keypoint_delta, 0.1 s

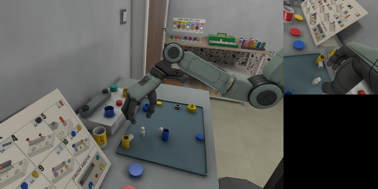R 11 392 530, -1 100 0, -90 -1 -44, 48, tips 19 22 149, 31 90 150, 8 90 150, -14 48 80. Base. Camera 1291, 2 49 87, 100 -4 0

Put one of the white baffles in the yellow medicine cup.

R510518496506500501499501496t500500500i500500500m500500500r500500499 B500500500
